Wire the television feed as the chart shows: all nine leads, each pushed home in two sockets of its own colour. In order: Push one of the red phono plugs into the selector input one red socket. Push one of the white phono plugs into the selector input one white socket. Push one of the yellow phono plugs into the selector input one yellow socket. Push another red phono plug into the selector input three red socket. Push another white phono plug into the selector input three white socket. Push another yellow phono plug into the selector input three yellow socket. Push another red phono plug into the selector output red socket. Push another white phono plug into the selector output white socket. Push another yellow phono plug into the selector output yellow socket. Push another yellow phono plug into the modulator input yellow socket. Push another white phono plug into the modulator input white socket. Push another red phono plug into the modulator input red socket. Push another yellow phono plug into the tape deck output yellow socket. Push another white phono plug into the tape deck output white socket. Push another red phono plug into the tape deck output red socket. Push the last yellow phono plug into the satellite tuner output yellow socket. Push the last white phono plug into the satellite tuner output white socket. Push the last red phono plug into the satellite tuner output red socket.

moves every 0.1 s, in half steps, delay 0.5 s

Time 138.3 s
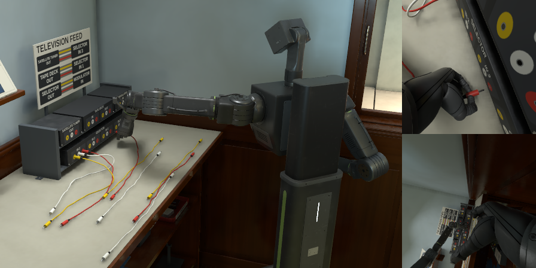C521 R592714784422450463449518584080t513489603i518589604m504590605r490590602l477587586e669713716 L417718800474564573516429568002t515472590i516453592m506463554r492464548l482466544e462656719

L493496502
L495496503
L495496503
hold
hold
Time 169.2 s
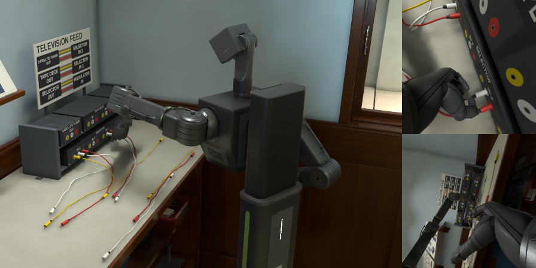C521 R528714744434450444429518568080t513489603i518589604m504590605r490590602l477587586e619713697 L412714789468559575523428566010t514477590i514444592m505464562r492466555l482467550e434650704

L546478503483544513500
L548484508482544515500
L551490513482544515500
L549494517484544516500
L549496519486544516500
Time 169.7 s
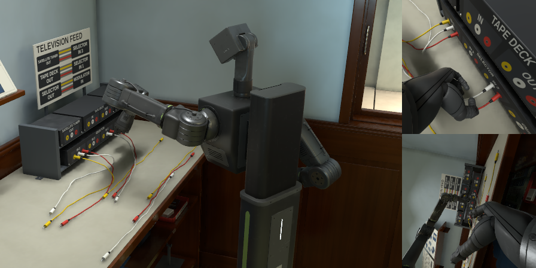C521 R528714744434450444429518568080t513489603i518589604m504590605r490590602l477587586e619713697 L420705784483566573543438566010t514477590i514444592m505464562r492466555l482467550e432642698

L549498519487544519500e521486524
L548500520489544520500
L550502521491544520500
L547506522491544520500
L547506522493544521500
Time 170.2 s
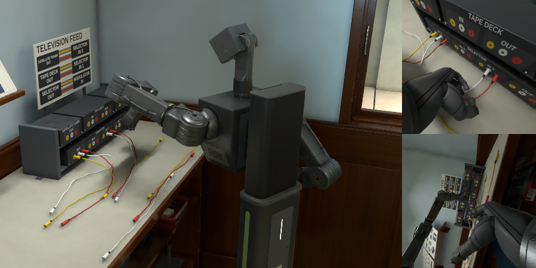C521 R528714744434450444429518568080t513489603i518589604m504590605r490590602l477587586e619713697 L430703787498574568568452555010t514477590i514444592m505464562r492466555l482467550e434638700

L547508522493544521500
L547510522495544521500
L545514522497544522500e509518518
L545516522499544523500e506522515
L542520520499544521500e499532510
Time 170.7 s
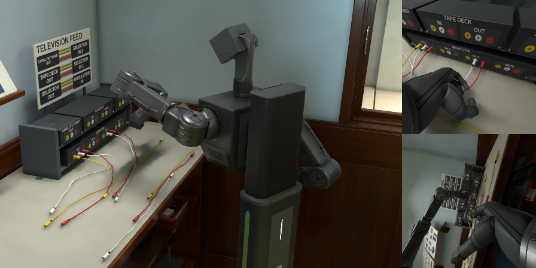C521 R528714744434450444429518568080t513489603i518589604m504590605r490590602l477587586e619713697 L441704791507579561588467533010t514477590i514444592m505464562r492466555l482467550e438636704

L540524520501544522500e497538509
L539530517503544522500e497538509
L533538515505542523500e496542507
L528544511506540521500e491546501
L521546507504530514500e491550501
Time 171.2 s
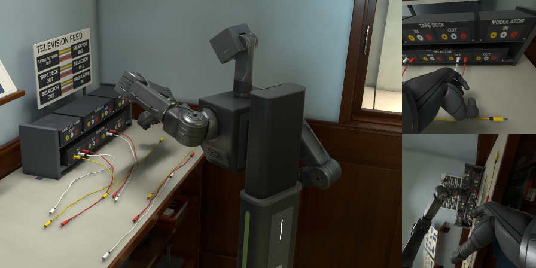C521 R528714744434450444429518568080t513489603i518589604m504590605r490590602l477587586e619713697 L450707796513583555598482504010t514477590i514444592m505464562r492466555l482467550e441638708

L512542502504518508500e495540503
L506528500
L503516499
hold
L501500498500500500500
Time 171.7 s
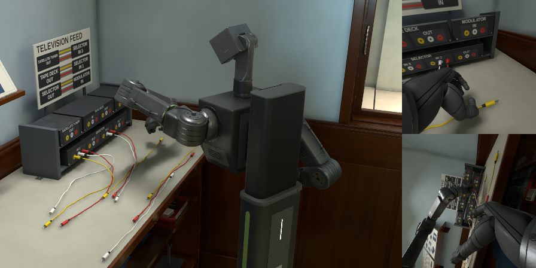C521 R528714744434450444429518568080t513489603i518589604m504590605r490590602l477587586e619713697 L457714799516584552597498474010t514477590i514444592m505464562r492466555l482467550e441645710

hold
hold
L506506515
L509516530
L514528545
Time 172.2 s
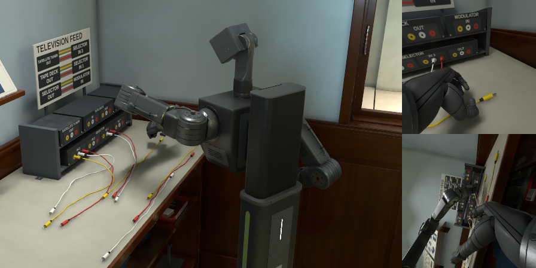C521 R528714744434450444429518568080t513489603i518589604m504590605r490590602l477587586e619713697 L458719800517584552595500469010t514477590i514444592m505464562r492466555l482467550e440651710

L513534549499498502500
L511540535
L506540521
L504536508
L501528503
hold
L501508498
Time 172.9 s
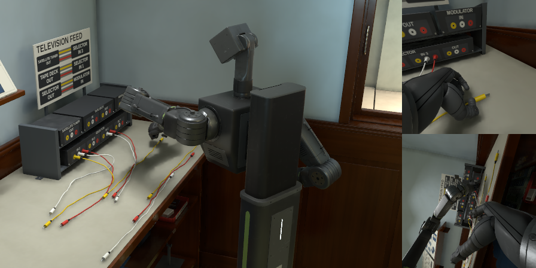C521 R528714744434450444429518568080t513489603i518589604m504590605r490590602l477587586e619713697 L460723806517584552595500469010t514477590i514444592m505464562r492466555l482467550e445655715

hold
hold
Lt500498500i500503500
Lt500496500i500505500
hold
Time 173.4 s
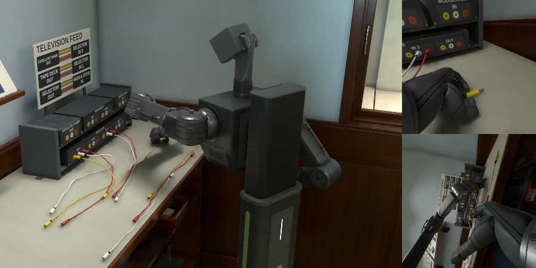C521 R528714744434450444429518568080t513489603i518589604m504590605r490590602l477587586e619713697 L461730809516584552595500470010t514477590i514444592m505464562r492466555l482467550e448660718

Li501505500
Lt500498500i501505500
hold
Lt499498500i500505500
Lt500501500i500501500
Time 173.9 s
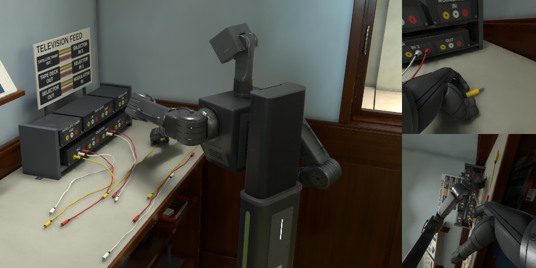C521 R528714744434450444429518568080t513489603i518589604m504590605r490590602l477587586e619713697 L461730809516584552595501470008t515476590i515446591m505464562r492466555l482467550e448660718

Lt500498499i501504498m500499499r500500499l500500499
Lt500496498i501505497m500500497r500500497l501500498
hold
Lm500500497l501500498
Lt500497499i500503499m501500497r500500498l500500498
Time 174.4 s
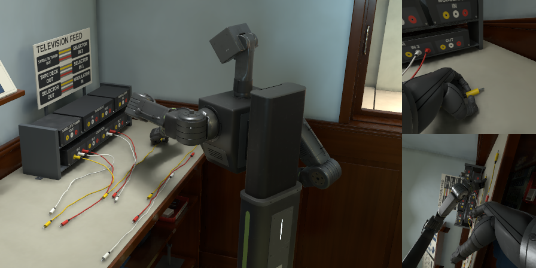C521 R528714744434450444429518568080t513489603i518589604m504590605r490590602l477587586e619713697 L461730809516584552595501470002t515473590i516452592m505464562r492466555l482467550e448660718

Lt500498500r499500498l500500498
Lm500499498
Lt500497499r499499499l500499499
Lr500499499l500499499
L501496498t500495498i501504498m500500499r500499499
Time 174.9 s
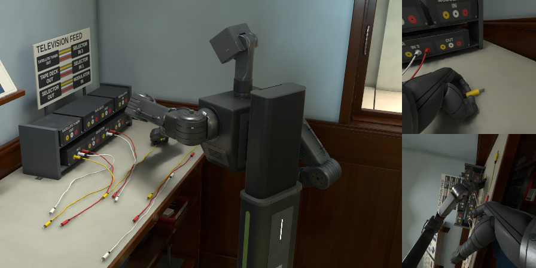C521 R528714744434450444429518568080t513489603i518589604m504590605r490590602l477587586e619713697 L461730809516584552595500470001t515473590i516453591m505464559r492466553l483467548e448660718

L501488498r500499498l500499499
L501480498t500496499m500500499l500499499
L501474498t500498499i500503499
L499466497m500500501r500500501
L497452495501498498500l501501501
L492442491499490496500
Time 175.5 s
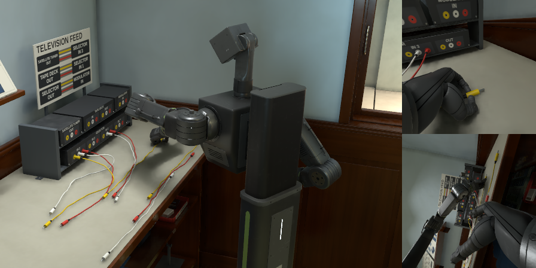C521 R528714744434450444429518568080t513489603i518589604m504590605r490590602l477587586e619713697 L461730809516584552595500470002t515473590i516453591m505463556r492465550l482466546e448660718

L486436485498478489500
L479440480495466484500
L472446476494460479500
L470456471494456479500
L465462467495456477500t501496499
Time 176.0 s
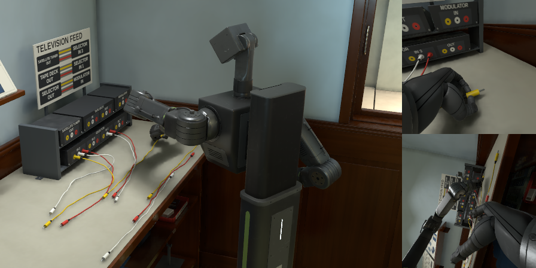C521 R528714744434450444429518568080t513489603i518589604m504590605r490590602l477587586e619713697 L461725809516584552595500470002t515473590i515453592m505463556r492465549l482466545e447657717

L462470464497456478500i501504498
L460474463499456477500t501495499m500500499r500500499l500499499e485480482
L458480461499454477500t500495498e489472484
L458482461501454477500e489466482
L457486460503454478500i500505498m500500499l500500499e489466482
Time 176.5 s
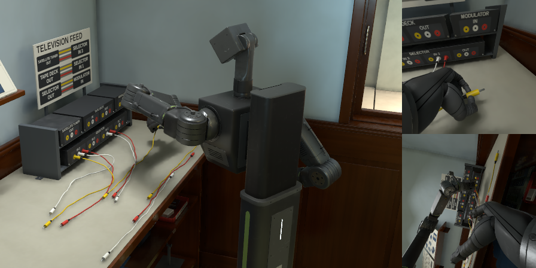C521 R528714744434450444429518568080t513489603i518589604m504590605r490590602l477587586e619713697 L456714805514584553599489492002t515473590i515453592m505463556r492465550l482466546e445650715

L455488459503456478500r500499499e486472478
L455490459505456479500
L455492459507456479500i501505497e482482473
L455494459509456480500t501497499i501503498e483482475
L454494461509454480500m500500501r500501501l500500501e482486473
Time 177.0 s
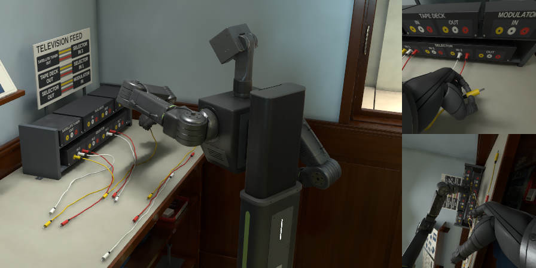C521 R528714744434450444429518568080t513489603i518589604m504590605r490590602l477587586e619713697 L448709798510582556593473523002t515472590i516453592m505463555r492465549l482465545e442646711

L454496461511456480500m500500502r500501502
L453496465513456481500
L452500467513456481500l501500501
L451502471515456482500
L450506474516454484500
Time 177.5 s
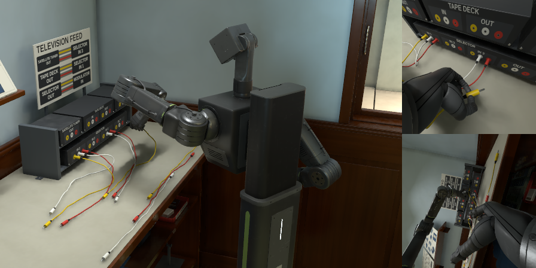C521 R528714744434450444429518568080t513489603i518589604m504590605r490590602l477587586e619713697 L438707790504578562576458549002t515472590i516454592m505463555r492464548l482466544e438641706

L449512483518454485500
L450518492517456487500
L451526500519456487500
L455534508516462491500
L458544511513472494500t500496498i500504498
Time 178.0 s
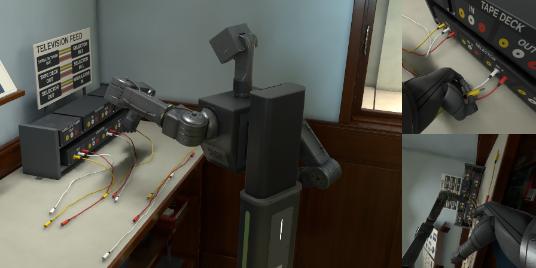C521 R528714744434450444429518568080t513489603i518589604m504590605r490590602l477587586e619713697 L428706784494573568551444565002t515473591i516453592m505463556r492465550l482466545e433641699

L467546510508482496500m500500499r500500499
L477542505t501495498i501505498l500500499
L487528502m500500498r500499498
L494516500t501496499i501504498
Lt500497499i500503498m500499500r499500500
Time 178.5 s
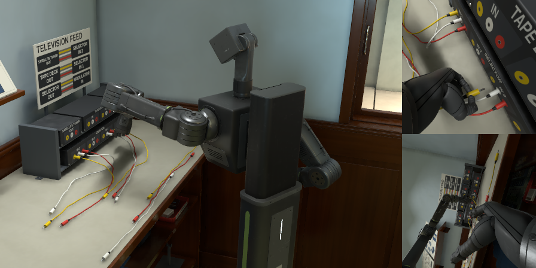C521 R528714744434450444429518568080t513489603i518589604m504590605r490590602l477587586e619713697 L417710783478566572523432569002t515473591i516453592m505463556r492465550l482466546e431646697

Lm500500501r500501501l500500501
Lm500500502
Lr500500501
hold
L496500499
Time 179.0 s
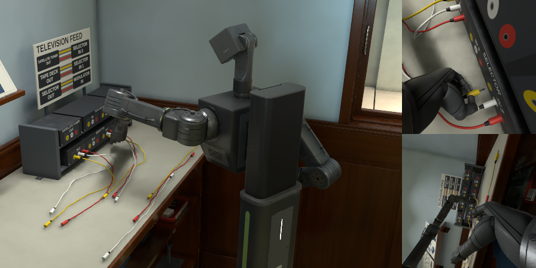C521 R528714744434450444429518568080t513489603i518589604m504590605r490590602l477587586e619713697 L412718785474564572516429568002t515472591i516454592m505463555r492464549l482466545e431652699

L492502499
L489502501
L489500502
L491498501
L493498502
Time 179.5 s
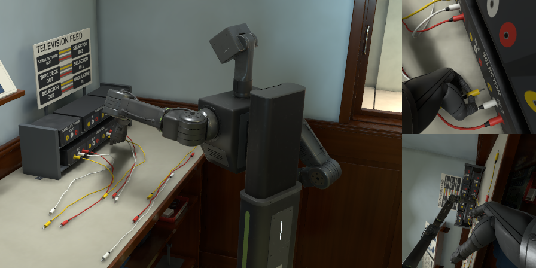C521 R528714744434450444429518568080t513489603i518589604m504590605r490590602l477587586e619713697 L412718785474564572517429568002t515473591i515453592m505463556r492465550l482466546e431652700

L493498502
L494498500
hold
L498498499
hold
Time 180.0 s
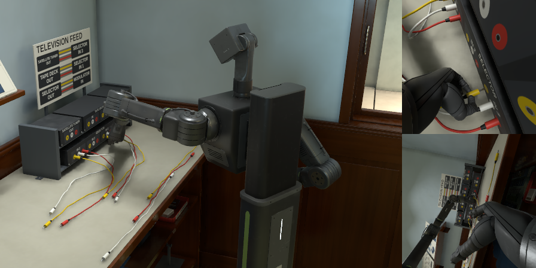C521 R528714744434450444429518568080t513489603i518589604m504590605r490590602l477587586e619713697 L409719785474564572517429568002t515473591i515453592m505463556r491465550l482466546e432653700

hold
hold
L499498497501498498500t502496498i501504498m500500501r500500501
L498498499t502493497i501506497m500500499r500500499
L496498501t502492496i502507496m500500498r500499498l500500499
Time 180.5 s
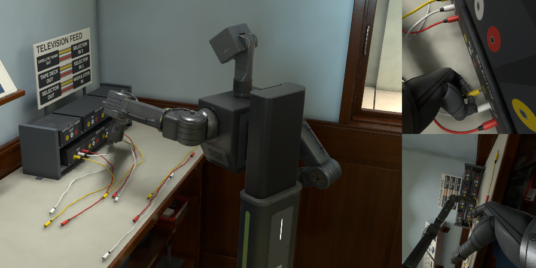C521 R528714744434450444429518568080t513489603i518589604m504590605r490590602l477587586e619713697 L408719786474564572517429568002t515473591i515453592m505463556r491465550l482466546e432653700

L496498501l500499498
L493498502t501491497i501508496m500500498r500499498
L491498501t501490496i500510495m500499498
L489498502t502488495i501511494r500500499l500500499
L489498501t503487494i502513492
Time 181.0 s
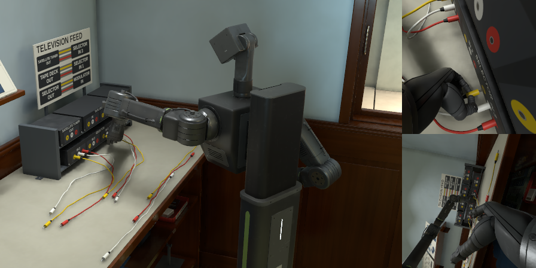C521 R528714744434450444429518568080t513489603i518589604m504590605r490590602l477587586e619713697 L408719786474564572516429568001t515472590i516454592m505463556r492465550l482466546e432653700

Lt503486493i500515489
Lt504485491i502516488
Li503515489
Lr500499499
hold
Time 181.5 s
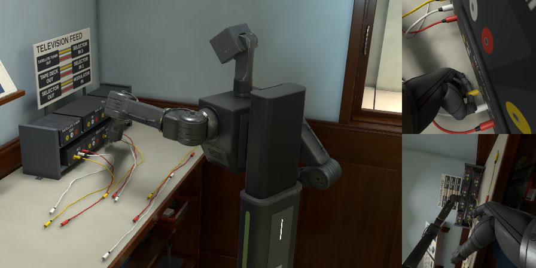C521 R528714744434450444429518568080t513489603i518589604m504590605r490590602l477587586e619713697 L407719786474564572515429568001t514471590i518453593m505462553r492464548l481465543e432654701

hold
Lt505481489i504518486
L501498498t504485492i503515490
Lt501495498i501506497
Lt500501500i500499500
Lt500502500
Lt500502500i500498500
Lt501502500i500498500
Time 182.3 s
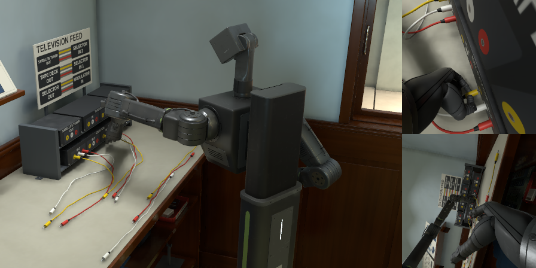C521 R528714744434450444429518568080t513489603i518589604m504590605r490590602l477587586e619713697 L407718786474564572516429568001t514471590i516454592m505462553r492463547l481465543e432654701

Lt500506500i499493499m500500501r500501501l500500501
Lt500506501i499492499m500501504r500503503l500500502
Lt500503500i499494499m500502506r500503504l500501503
Lt501499500m500501506r500501505l501502505
Lm500500505
L508500496503500505500i500501500r500501503l501500502
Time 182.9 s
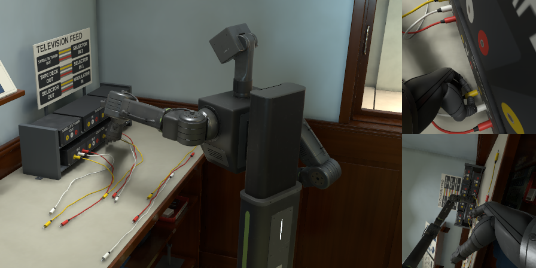C521 R528714744434450444429518568080t513489603i518589604m504590605r490590602l477587586e619713697 L406718786474564572515429568005t514474590i515451592m505462553r492463547l481465543e432654701

L517500493504500512500m500500502r500500502l500500501
L522500491505498516500r500500502l500500501
L525500489506498515500m500500501
L517502493505500510500r500500501e501484498
Lr500500501e501490498
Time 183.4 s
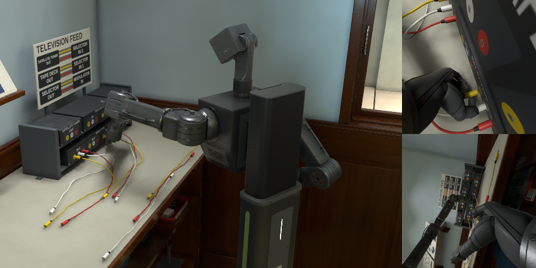C521 R528714744434450444429518568080t513489603i518589604m504590605r490590602l477587586e619713697 L407718786474564572515429568011t514477590i514444591m505463560r492466552l482467548e432654701

Ll501500501
hold
hold
Lt500495500i501504500
hold
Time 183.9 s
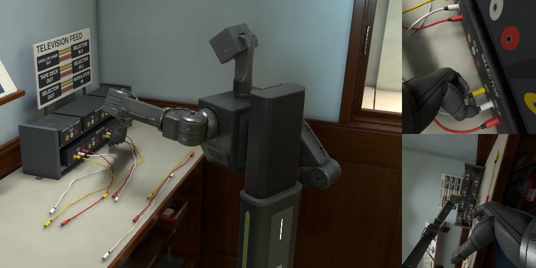C521 R528714744434450444429518568080t513489603i518589604m504590605r490590602l477587586e619713697 L410719785468558575522428566010t515476590i514445591m505463562r492466555l482467549e431652700

Li500504500
Li500504500
Li500504500
Lt500499500i501504500
Lt500498500i501505500
Lt500497500
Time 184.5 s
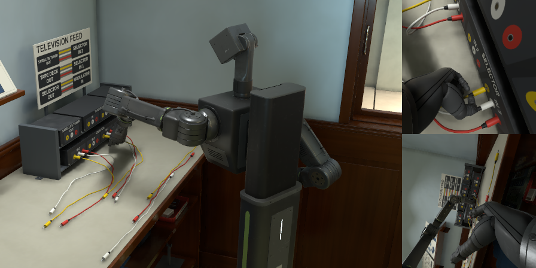C521 R528714744434450444429518568080t513489603i518589604m504590605r490590602l477587586e619713697 L410719785468558575522428565004t515473590i515448591m505463562r492466555l483467550e431651700

Lt500496500i500504500
L501498498t500497498i500503498
Lt501488493i502511493m500500498r500500498l500500498
Lt503481487i504518486m500500497
L498498499t504479486i505519485r500500497
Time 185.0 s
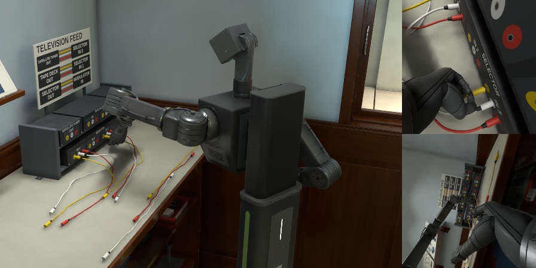C521 R528714744434450444429518568080t513489603i518589604m504590605r490590602l477587586e619713697 L410719785468558575522428566000t515471591i516454592m505463562r492466555l483467550e431651700

L491498501m500500497l500500498
L487498502m500500497r500500498
L484498503i505520484r500500498l500500498
L482498502m500500497r500500498l501500498
L482498502
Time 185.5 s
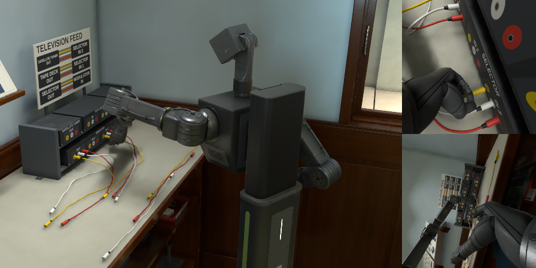C521 R528714744434450444429518568080t513489603i518589604m504590605r490590602l477587586e619713697 L410719785468558575522428566000t514469590i516455592m506463560r492466554l482467549e431651700

L478496501m500500498r500500498l500499498
L478496503m500500498r500500498l500500498
hold
L485498501t504479485m500499498r500499498l500499499
L489500501
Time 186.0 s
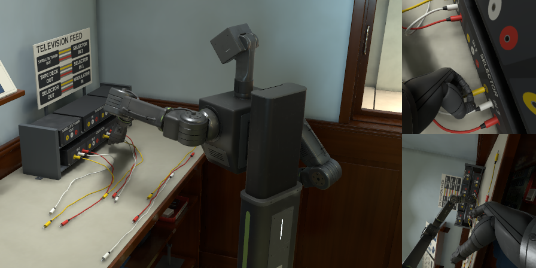C521 R528714744434449444429518568080t513489603i518589604m504590605r490590602l477587586e619713698 L410718785468558575522428566000t514469590i516454592m506463556r492466551l482467546e432651700

L496500501
L500502500t503481487i504518486m500500501
Lt502491494i502508493m500501504r500500502l501501502
Lt501503499i500495499m500502507r500500504l501502503
L499500497t501508501i499490500m500500505r500501504l500501504
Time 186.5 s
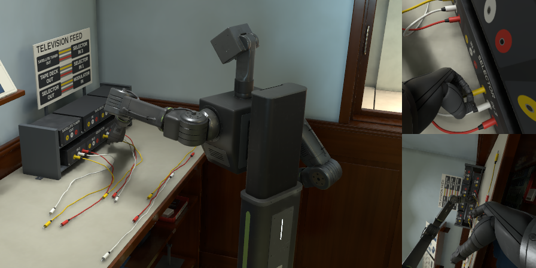C521 R528714744434449444429518568080t513489603i518589604m504590605r490590602l477587586e619713698 L408718785468558575522428566000t514469590i516454592m506463553r492466548l482466544e432652700

Lt500509501i498489500m500500505l500501503
Lt500509501m500500504r500500502
Lt500503500i500498500r500500502l500500501
Ll500500502
Lt500498500i500501500r499500502
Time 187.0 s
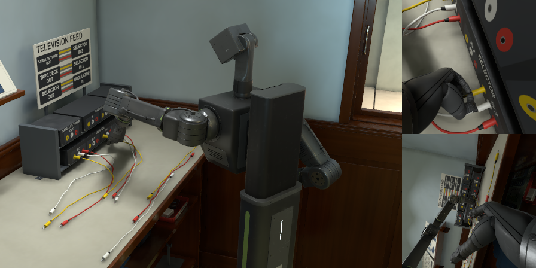C521 R528714744434450444429518568080t513489603i518589604m504590605r490590602l477587586e619713698 L408719786468558575522428566000t514470590i516453590m506464558r492466550l483467546e432651700

hold
Lr500500502l500500501
Lr500500501
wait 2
L504488489
L507476479
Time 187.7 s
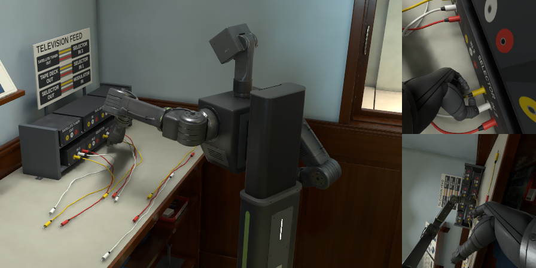C521 R528714744434450444429518568080t513489603i518589604m504590605r490590602l477587586e619713697 L408719785468558575522428566010t515477591i514444591m506464562r491466555l482467550e431651700

L518458466500506500500
L529446459500512500500
L546430458500520500500
L562418462500528500500
L573410472500534500500
L579406480500536500500
L578408488498536499500
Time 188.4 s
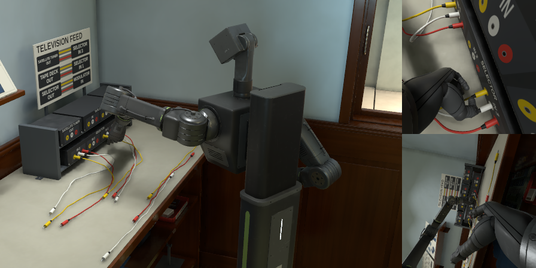C521 R528714744434450444429518568080t513489603i518589604m504590605r490590602l477587586e619713697 L410714782469558575523428565010t515476591i514444591m506464562r492466555l482467550e430649697

L573412495498534499500e508450477
L568422500500532500500
L559430501500528500500
L548442501500522500500
L538454500500516500500
